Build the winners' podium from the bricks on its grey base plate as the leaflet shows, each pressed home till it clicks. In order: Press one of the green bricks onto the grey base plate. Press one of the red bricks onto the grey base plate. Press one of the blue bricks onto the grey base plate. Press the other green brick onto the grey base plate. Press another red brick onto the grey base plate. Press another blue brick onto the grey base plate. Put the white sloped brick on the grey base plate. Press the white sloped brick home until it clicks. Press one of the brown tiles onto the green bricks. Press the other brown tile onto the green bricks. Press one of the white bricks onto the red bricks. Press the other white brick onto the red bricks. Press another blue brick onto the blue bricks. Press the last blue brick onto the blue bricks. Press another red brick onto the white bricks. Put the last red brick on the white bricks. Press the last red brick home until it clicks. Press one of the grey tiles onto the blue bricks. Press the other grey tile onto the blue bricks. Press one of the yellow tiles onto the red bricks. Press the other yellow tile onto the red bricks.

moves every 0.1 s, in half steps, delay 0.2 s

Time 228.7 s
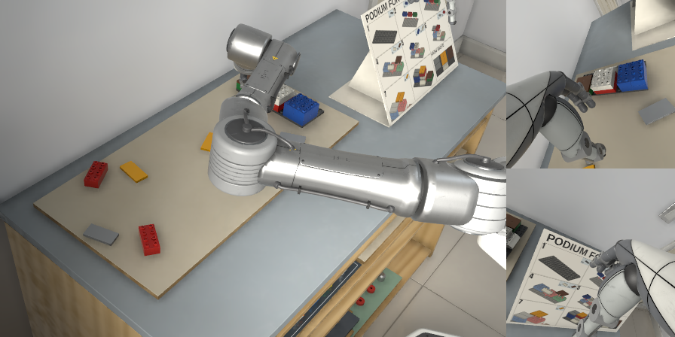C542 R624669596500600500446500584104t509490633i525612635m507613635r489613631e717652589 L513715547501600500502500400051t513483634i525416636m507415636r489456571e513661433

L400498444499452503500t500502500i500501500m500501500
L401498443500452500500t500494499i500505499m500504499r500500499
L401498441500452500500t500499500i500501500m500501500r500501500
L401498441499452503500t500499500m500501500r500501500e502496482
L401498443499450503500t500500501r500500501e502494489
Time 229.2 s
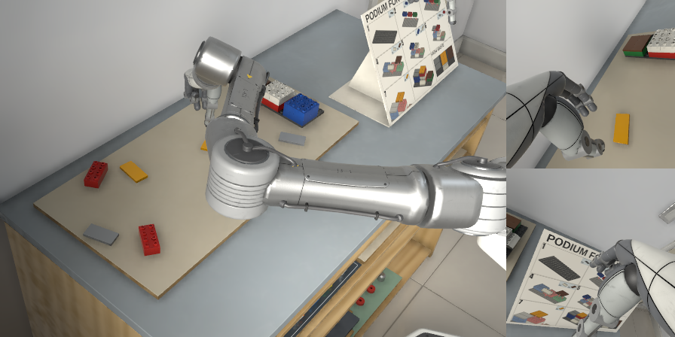C542 R624669596500600500446500584104t509490633i525612635m507613635r489613631e717652589 L485715532501600500546500411042t514479634i525421635m507420635r489457571e513660421

L401498443499450503500t500499500r500499500
L401498443499450503500
L401498443501450502500
L404504444499452503500
L409516447498454501500
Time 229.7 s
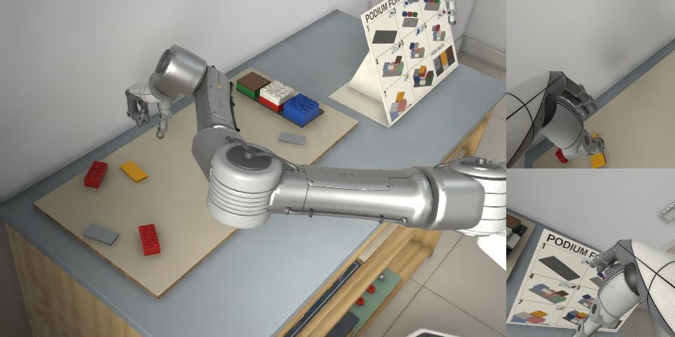C542 R624669596500600500446500584104t509490633i525612635m507613635r489613631e717652589 L460715518501600500579500439043t514479634i525420636m507420635r489456571e514659418

L418528454499456503500e495518532
L440540465499462503500e495526532
L464546479499470503500e496532529
L484546491499478503500e497528527
L494538496499482503500
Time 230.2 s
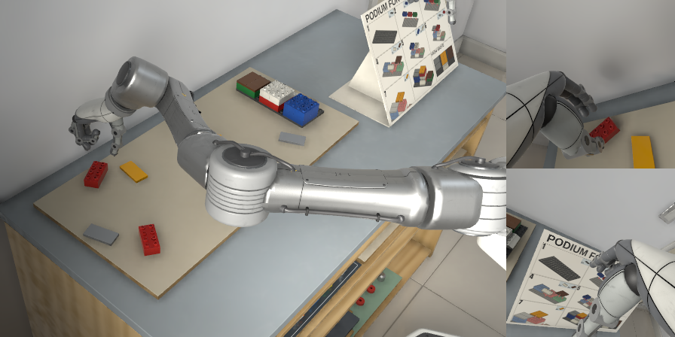C542 R624669596500600500446500584104t509490633i525612635m507613635r489613631e717652589 L439722506501600501597499474043t514479634i525420636m507420635r489456571e513665424

L502520499
hold
hold
L502498499500500500500
L502498499
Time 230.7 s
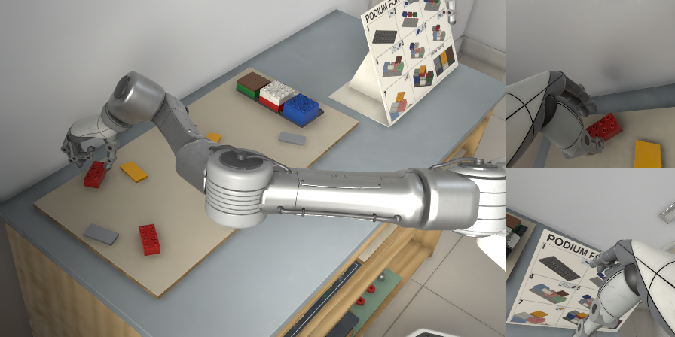C542 R624669596500600500446500584104t509490633i525612635m507613635r489613631e717653589 L437729505500600500599500484043t514479634i525420636m507420635r489456571e513667426

L503506501
L504522500
L504530499
L502522499
L502510499
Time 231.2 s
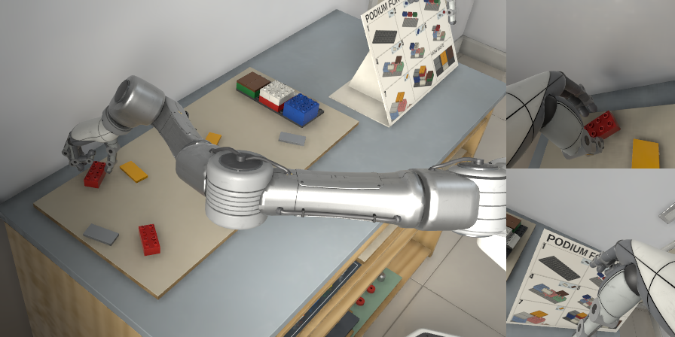C542 R624669596500600500446500584104t509490633i525612635m507613635r489613631e717653589 L437734505500600500599500484043t514479634i525420636m507420635r489456571e513669426

L504502499
hold
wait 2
Lt500497500i500504500m500504500
Lt501496500i500506500m500505500
Li500506500m500505500
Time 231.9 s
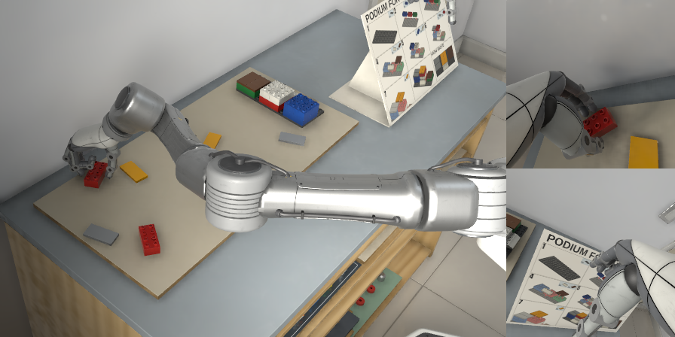C542 R624669596500600500446500584104t509490633i525612635m507613635r489613631e717653589 L437735505500600500599500484043t514479634i525420636m507420635r489456571e513670426

Lt501496500i500506500m500505500
Li500506500m500505500
Lt500497500i500506500m500505500
Lt500501500i500501499m500505500
Lt500498500i500503499m500501500
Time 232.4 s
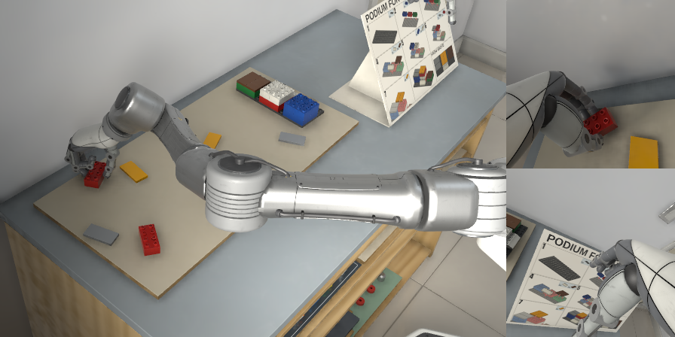C542 R624669596500600500446500584104t509490633i525612635m507613635r489613631e717653589 L437735505500600500599500484030t515474634i525429636m507428635r489456571e513670426

Lt501491498i500505498m500503498r500500498
Lt501484496i499508498m500505497r500500497
L504482500500502500500t502482496i499508498m500506497r500500497
L505458502500508500500t501484496i499509498m499507498r500500497
L517438511500520500500t501484497r500500497
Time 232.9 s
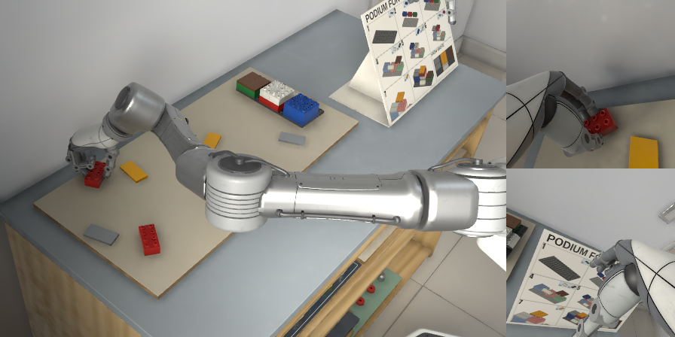C542 R624669596500600500446500584104t509490633i525612635m507613635r489613631e717653589 L437734505500600500599500484027t515473634i526430635m507429635r489456569e513670426

L536428527500534500500t501485497r500500497
L558436544500542500500t501484496r500500497
L577454561500548500500t501484496r500499497
L586476568500550500500t501484496r500499497e500486506
L592490572500550500500t501484496r500499497
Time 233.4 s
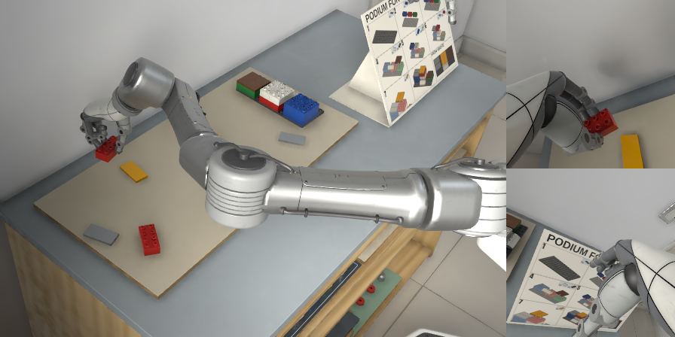C542 R624669596500600500446500584104t509490633i525612635m507613635r489613631e717653589 L448719514500600500589500454027t515473634i526431636m506430635r489456564e513663422

L592496572501550497500t501484496r500499498
L592500572501550497500t501484496
L592498574501550497500t501484496r500499499
L592496574499548498500t501484496e498504546
L592498572500548500500t501484496e499502549
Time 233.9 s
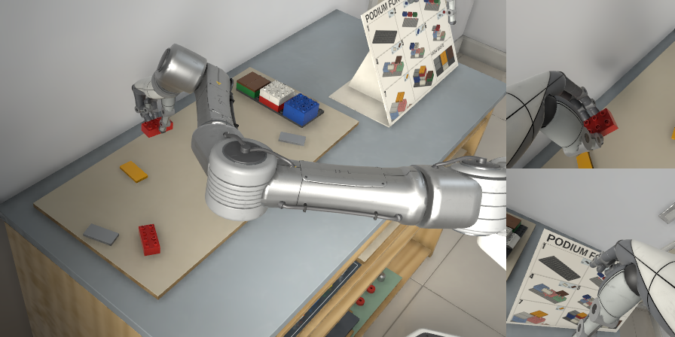C542 R624669596500600500446500584104t509490633i525612635m507613635r489613631e717652589 L475718536500600500554500416027t515473634i526431636m506430635r489454561e513663427

L592498572502550499500t501484496
L591498570502550499500t501484496
L592496572501550497500t501484496
L592498572499548498500t501484496
L592498572500548500500t501484496
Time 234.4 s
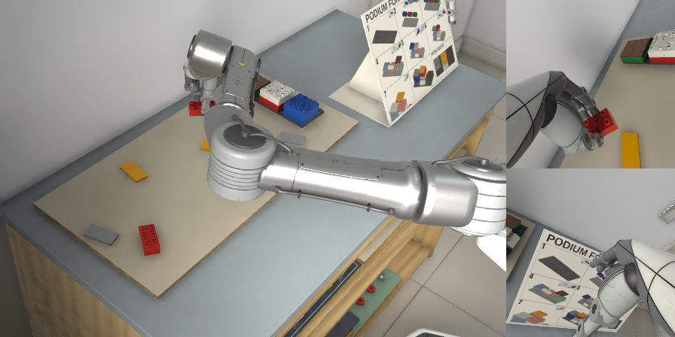C542 R624669596500600500446500584104t509490633i525612635m507613635r489613631e717653589 L497718553500600500515500401027t515473634i526431636m506430635r489454560e513664441

L591496570500550500500t501484496e516508582
L591496570500550500500t501484496
L592496572502548499500t501484496
L589500571502548499500t501484496
L583500567500546500500t501484496
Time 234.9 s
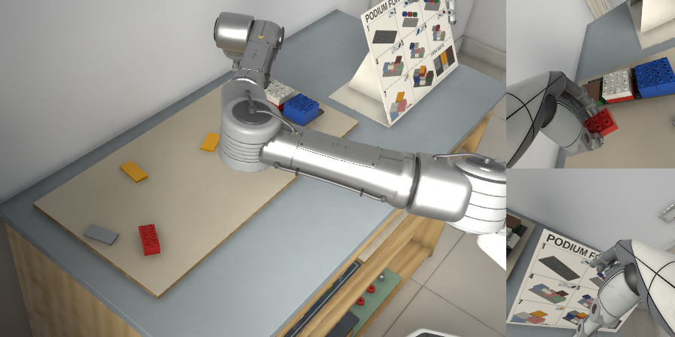C542 R624669596500600500446500584104t509490633i525612635m507613635r489613631e717652589 L521718573500600499469499405027t515473634i526431636m506430635r489454560e518667462

L576502559500540500500t501484496i498509498
L563508547500534500500t501484496
L547516534500526500500t501484496e537508563
L529514519502516499500t501484496e525508544
L511504507502506499500t501484496
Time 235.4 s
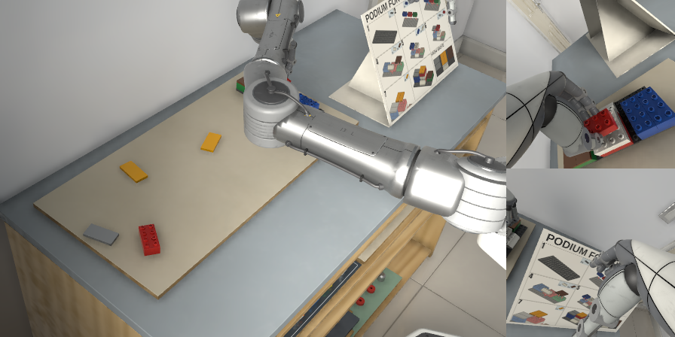C542 R625670596500600500446500584104t509490633i525612635m507613635r489613631e717653589 L540721589500600499436499423027t515473634i526431636m506430635r489454560e528671483

Lt501484496i499509497
L500500496500500500500t501484496
Lt501484496
L500502500499498498500t501484496m500506498
L500508504496496495500t501484496
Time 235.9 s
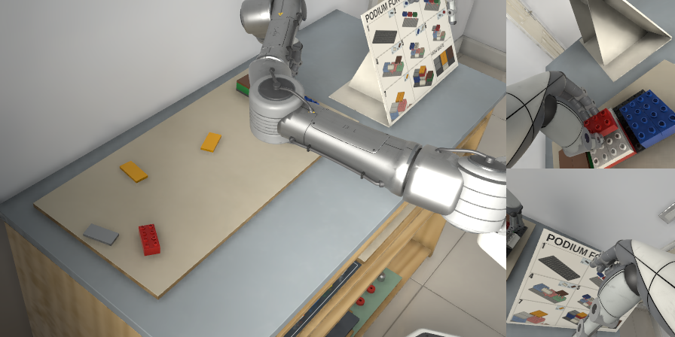C542 R625669596500600500446500584104t509490633i525612635m507613635r489613631e717652589 L541722589500600500435500424027t515473634i526431636m506430635r489454560e529672485

L499508503493496494500t501484496
L499504498t501484496
L500500494t501484496
L501500491t501484496
L504500494t501484496
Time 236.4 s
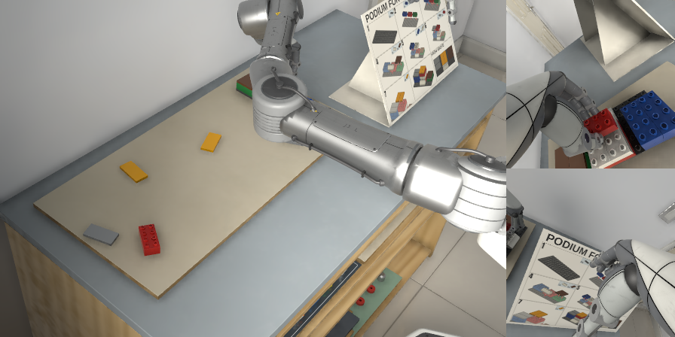C542 R625669596500600500446500584104t509490633i525612635m507613635r489613631e717652589 L541723590503600496437499423027t515473634i526430636m507430635r489454560e530673487

L506500498t501484496
L504500500t501484496
L503500503t501484496
L503500501t501484496
L501500497t501484496
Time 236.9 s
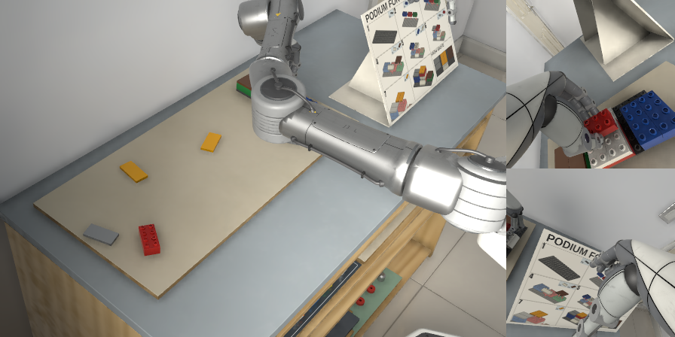C542 R625669596500600500446500584104t509490633i525612635m507613635r489613631e717652589 L541723590503600496437499422027t515473634i526431636m507430635r489454560e530673487

L500502496t501484496
L501504497t501483496
L501506497t501484496
Lt501484496
Lt501484496
Lt501484496
Lt501484496
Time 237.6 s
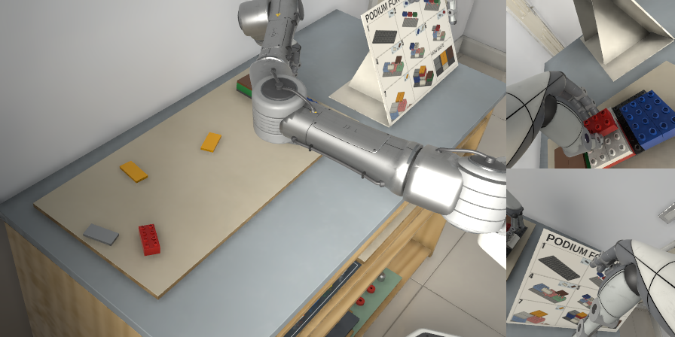C542 R625669596500600500446500584104t509490633i525612635m507613635r489613631e717652589 L541724590503600497437499422027t515473634i526431635m507430635r489454560e530673487

L501510497t502475492i498513496m500509496
L501518497t503466488i497517494m500513494
L501526497t503466488
L501534497t503466488m499513495
L499536498t503467488i498517494m499514494
Lt503467488
Lt503467488m499514495
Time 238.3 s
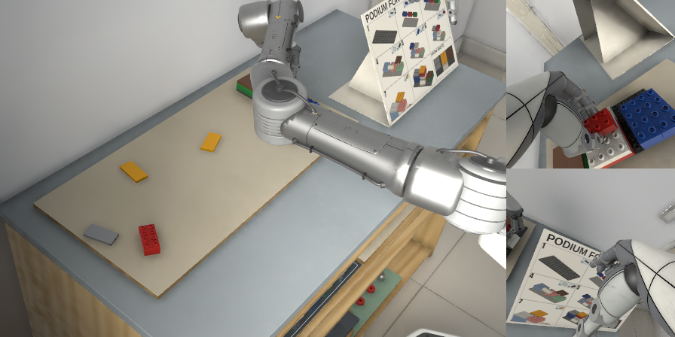C542 R625669596500600500446500584104t509490633i525612635m507613635r489613631e717652589 L541725590503600497437500422025t515473634i525432635m507431634r489454560e531674487

Lt503467488
Lt503466488
L501520497t501482496i499508498m499507498
L501504497t500500501i500501500m500501500
L500496496t500501500i500499500m500499500
L500496496
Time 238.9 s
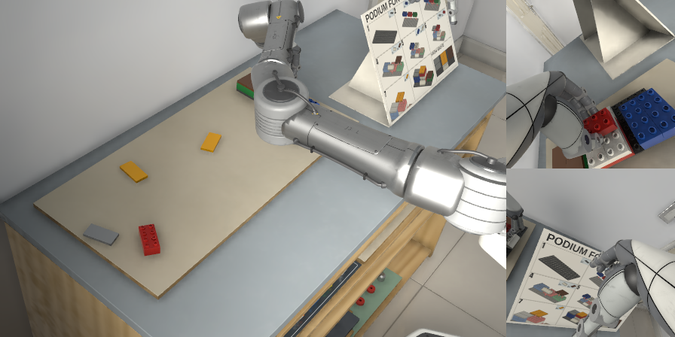C542 R625669596500600500446500584104t509490633i525612635m507613635r489613631e717653589 L541725590503600497437499422026t515474633i526432635m507431634r489454560e531674487

L500478496t500499499i500499500m500499500
L500448496t500500499i500499500m500499500
L500444496t499504500i500495500m500495500r500500501
L501470497i500490500m500492501r500502505
Lt499503501m500492501r500501506
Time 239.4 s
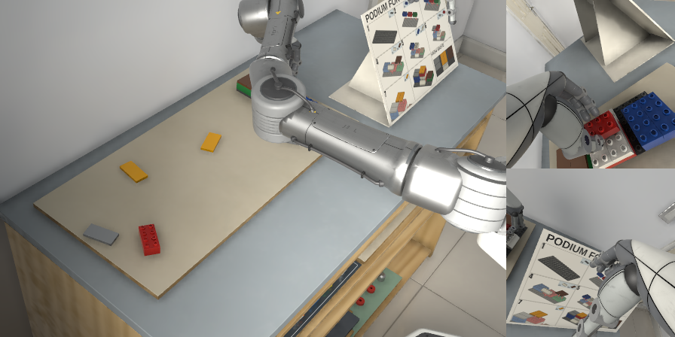C542 R625669596500600500446500584104t509490633i525612635m507613635r489613631e717652589 L541717590503600497437499422032t514476633i526429635m507428634r489454560e530670487

L502500499r500501506
Lt500499500r500501506
Lt500500501i500498500
Lt499507501i498490502m499509496
Lt497518502i496479502m498523478
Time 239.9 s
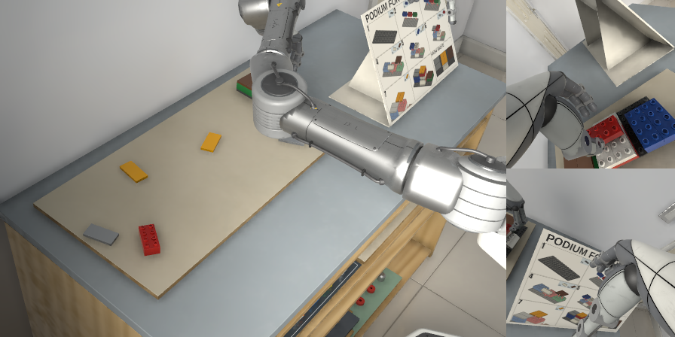C542 R625669596500600500446500584104t509490633i525612635m507613635r489613631e717652589 L541717590503600496437499423043t514479634i526420635m507421635r489456570e530670487

Lt496526499i493474499m499531458r500500501
Lt497523497i494479497m500521453
Lt498514497i494488497m501508470
Li497495499
Lm501500496
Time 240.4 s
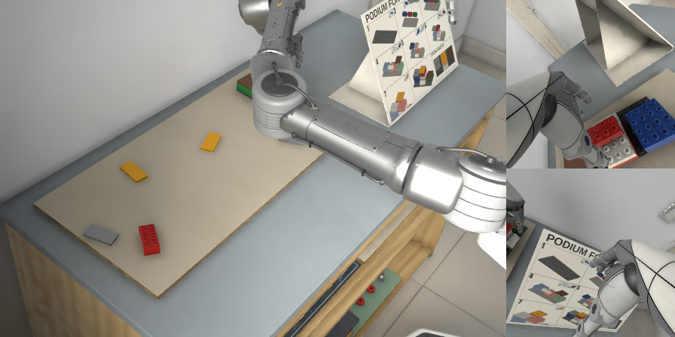C542 R625669596500600500446500584104t509490633i525612635m507613635r489613631e717652589 L541717590503600496437499423068t509506634i519391635m506453587r489456571e530670487

hold
Lm500500499
L494494483500498500500t501493501i500503501
L480484458500492500500t502490501i500506501
L464480428502486499500t502488501i500509501e454488423
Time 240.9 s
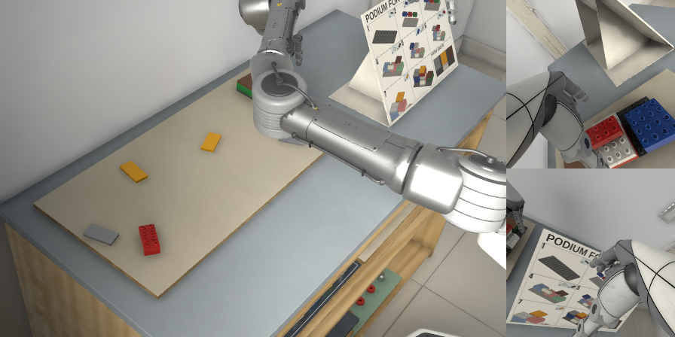C542 R625669596500600500446500584104t509490633i525612635m507613635r489613631e717652589 L541717590503600496437499422073t509510633i516389635m507453580r489456571e529670486

L451484405502480499500t501494500i500510500e446486398
L444492391500478500500t501496500i500505500e450492386
L442498385500478500500t501497500i500503500e458492383
L442500385500478500500t500497500e468490382
L444500386500476500500t500489500i500510500m500500498r500500498e479484382
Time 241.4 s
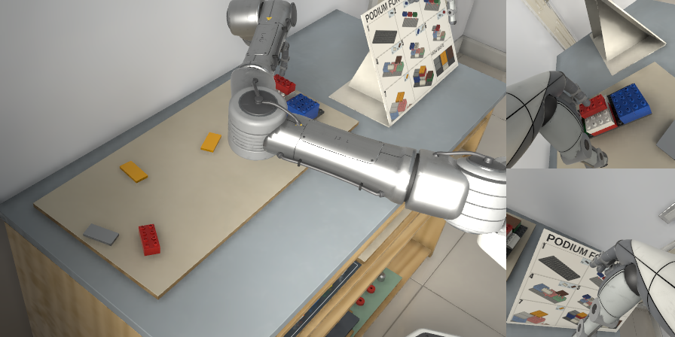C542 R624669596500600500446500584104t509490633i525612635m507613635r489613631e718652589 L529714567503600498450500413054t511497634i517401636m507453580r489456571e516666457

L444500386500476500500t500499500i499501500m500501500r500501500
L442498387498478501500t500497500i500502500m500501500r500500501
L442498387497478499500t499504500i500497500m500500501r500500501
L442498387499476498500
L442498387500476500500
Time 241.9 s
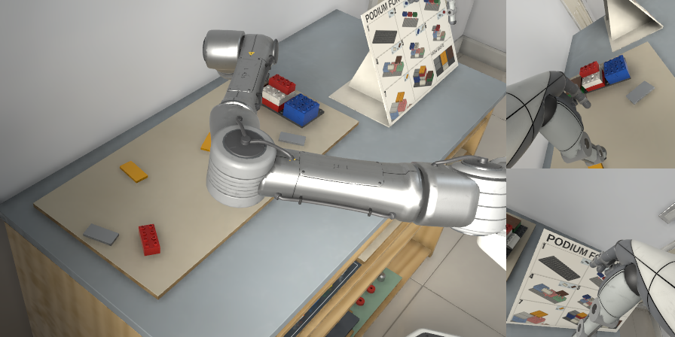C542 R624669596500600500446500584104t509490633i525612635m507613635r489613631e717652589 L513714537502600499470500405046t512492634i516405636m507454580r489457571e513661424

L443498389499478503500
L445498388498478501500e530456416
L445498388498478501500
L445496388500478500500
L445500388498478501500
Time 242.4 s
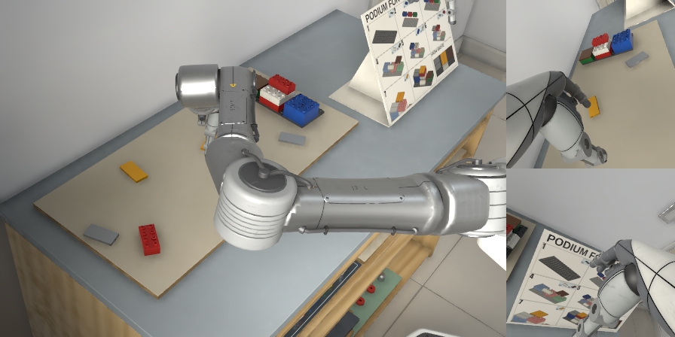C542 R624669596500600500446500584104t509490633i525612635m507613635r489613631e717652589 L495714504502600500494500400049t511494634i516404636m507453580r489457571e521649397

L443500389498476501500
L443500389499476503500
L446506392499478503500
L451520399498480501500
L461536419498482501500
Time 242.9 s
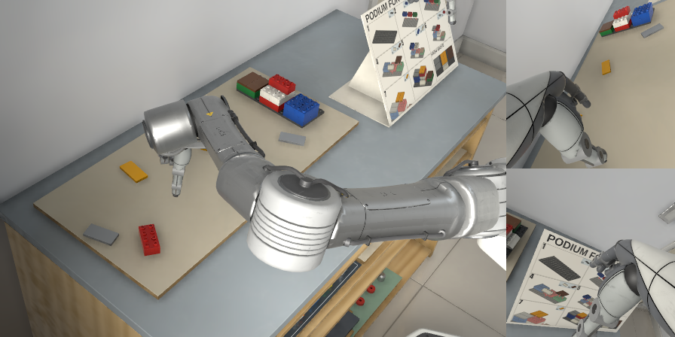C542 R624669596500600500446500584104t509490633i525612635m507613635r489613631e717653589 L481714476501600501514501401049t511494634i516404636m507453580r489457571e532638382

L472550442498484501500
L485550467498486501500
L494544485499490503500
L502530493501494502500
L503512497
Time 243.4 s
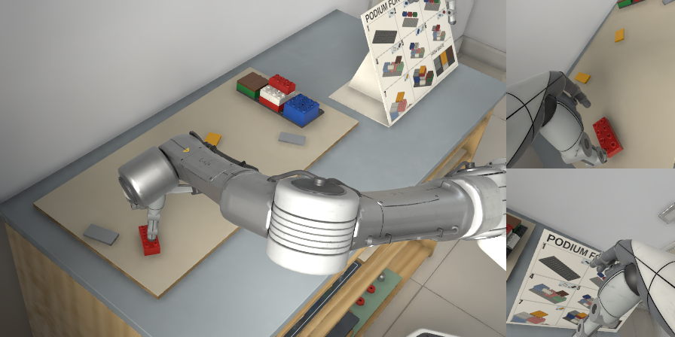C542 R624669596500600500446500584104t509490633i525612635m507613635r489613631e717653589 L472726460501600500529500404049t511494634i516404636m507453580r489457571e533638380

hold
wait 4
L503496501
hold
hold
hold
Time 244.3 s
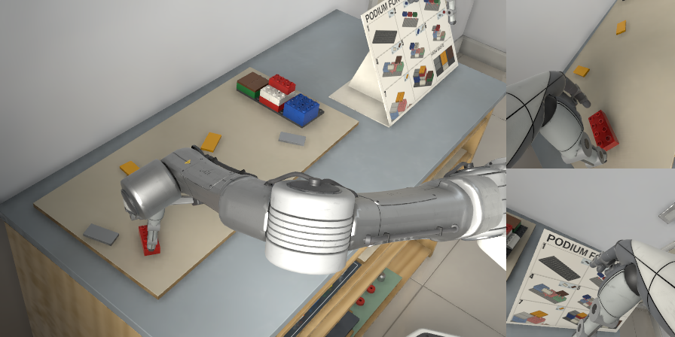C542 R624669596500600500446500584104t509490633i525612635m507613635r489613631e717653589 L472729460500600500530500405049t511494634i516404636m507453580r489457571e533638380

L503514501
L503530501
L502528499
L501516497
hold
hold
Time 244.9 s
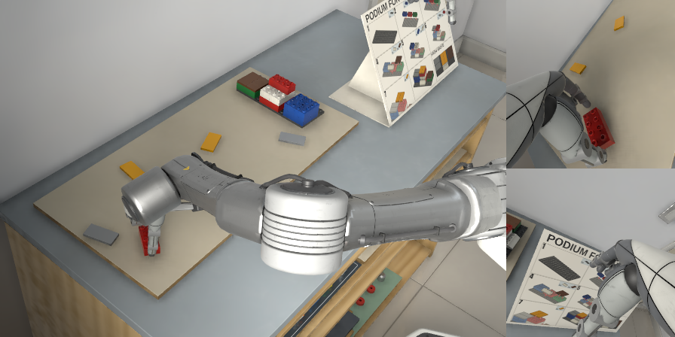C542 R624669596500600500446500584104t509490633i525612635m507613635r489613631e717653589 L472734460500600500530500405049t511494634i516404636m507453580r489457571e531640381

hold
hold
Li500499500
Lt501497500i500502500
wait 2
Lt501497500i500502500
Lt501497500
Lt501497500i500502500
Lt501497500i500502499
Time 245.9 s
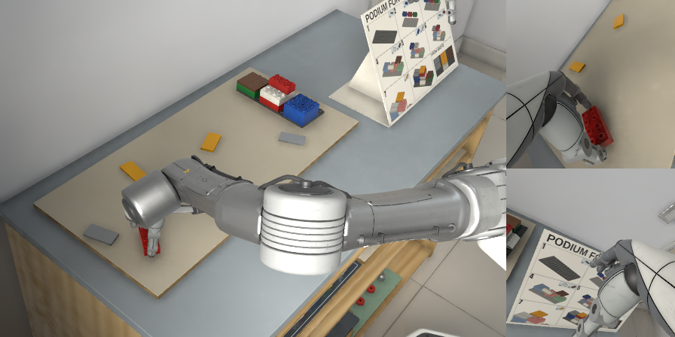C542 R624669596500600500446500584104t509490633i525612635m507613635r489613631e717653589 L472735460500600500530500405043t512489634i516407636m507453580r489457571e531640381

Li500502499
Lt501497500i500504500
Li500506500
Lt500501500i500502500
Lt500495500i500506500m500500499r500500499
Lt501487499i501512499m500500496r500500497
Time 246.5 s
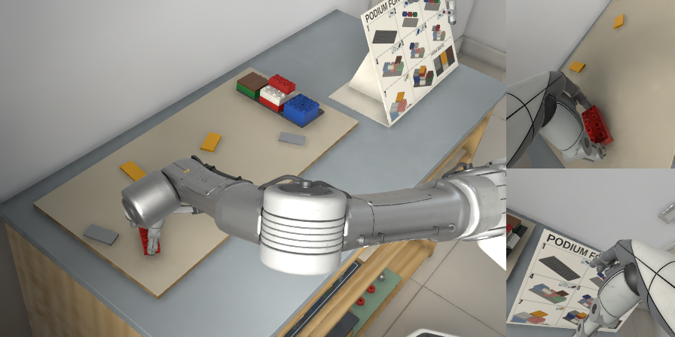C542 R624669596500600500446500584104t509490633i525612635m507613635r489613631e717653589 L472735460500600500530500405040t512488634i516411635m507453580r489457571e531640381

L502494499t501483499i501515499
L504472500498498501500t501484499m500500497r500500497
L506444504498496501500t501484498i501516498m500500497r500500497
L513420518500492500500t501484498m500500497r500500497
L523410538502490499500t501484498m500500497r500500497
L536426566500490500500t500484498m500500497r500499497
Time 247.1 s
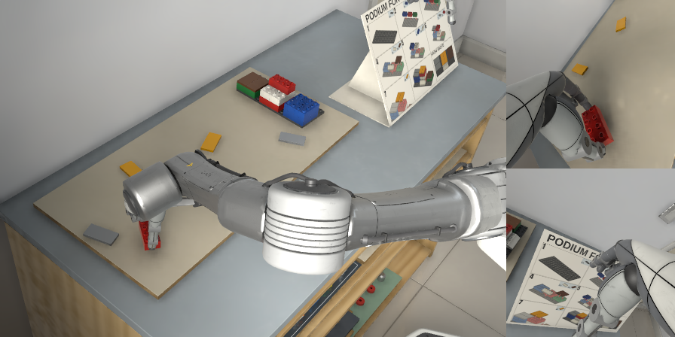C542 R624669596500600500446500584104t509490633i525612635m507613635r489613631e717653589 L473724462500600500534500406038t513486634i516412635m507453574r489456566e534637380

L547450589500488500500t500484498m500500497r500499497
L554474603500486500500t500484498m500500497r500499497
L556488607502486499500t500484498m500500497
L558496608502488499500t500484498m500499497r500499498
L558498608503488501500t500484498e449562558
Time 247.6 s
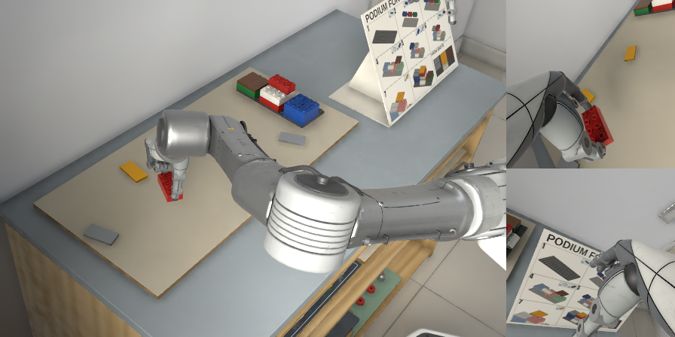C542 R624669596500600500446500584104t509490633i525612635m507613635r489613631e717653589 L484713482500600499543499410038t513486634i516412635m507453570r489455562e530641384

L558496608503488501500t500484498r500498499e449564573
L558496608501488502500t500484498e450566587
L558498608500488500500t500484498e455562601
L558498608502488499500t500484498e462560609
L558498608503488501500t500484498
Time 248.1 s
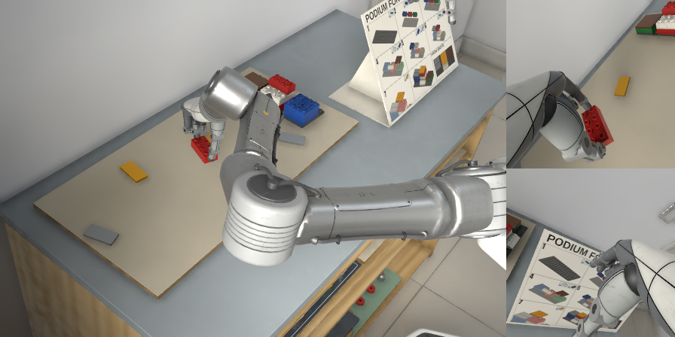C542 R624669596500600500446500584104t509490633i525612635m507613635r489613631e717652589 L498713512500600499554499416038t513486634i516412635m507452568r489453560e517657404

L558498607501488502500t500484498
L558498607501488502500t500484498
L558498608501488502500t500484498
L558498608501486502500t500484498
L558498607500486500500t500484498e520524631
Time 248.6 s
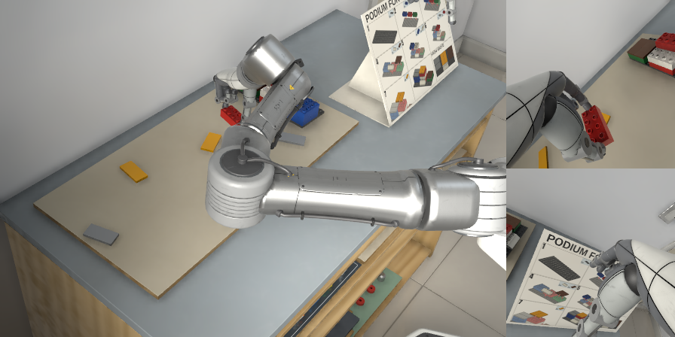C542 R624669596500600500446500584104t509490633i525612635m507613635r489613631e717652589 L515713544500600500564500423038t512486634i516412635m507452568r489453560e513670437

L558500607500488500500t500484498e529514628
L557498605501488502500t500484498
L550502592501490502500t500484498
L542506578503492501500t500484498
L533514560503492501500t500484498
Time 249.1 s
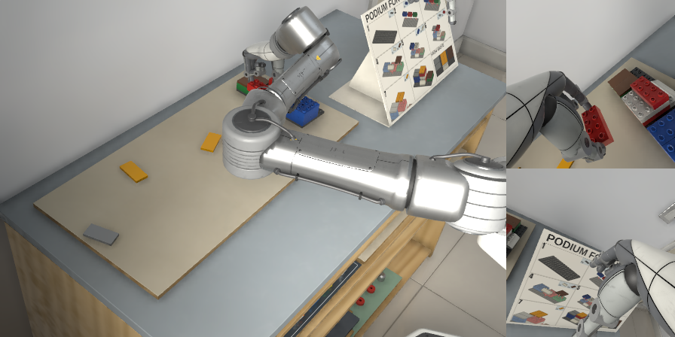C542 R625669596500600500446500584104t509490633i525612635m507613635r489613631e717652589 L530713573501600499573499431038t512486634i516412635m507452568r489453560e521674470

L522518541t500484498
L510512520501498502500t500484498
Lt500484498
Lt500484498
L500500496502500499500t500484498
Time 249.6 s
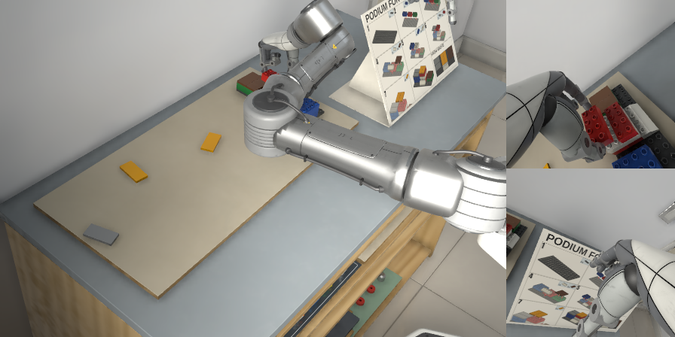C542 R625669596500600500446500584104t509490633i525612635m507613635r489613631e717652589 L535716583500600500576500435038t512486634i516412635m507452568r489453560e527677481

Lt500484498
L499502498t500484498
L499516498t500484498
L502532499t500484498
L503530503t500484498
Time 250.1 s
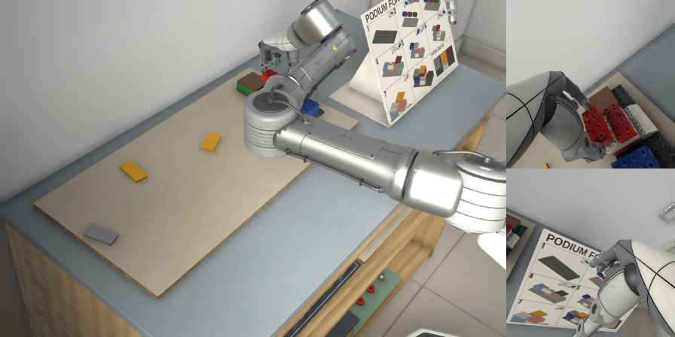C542 R625669596500600500446500584104t509490633i525612635m507613635r489613631e717652589 L535717583500600500576500435038t512486634i516412635m507452568r489453560e527678481

L503518507t500484498
L503508503t500484498
L506502498t500484498
L505500496t500484498
L505500496t500484498
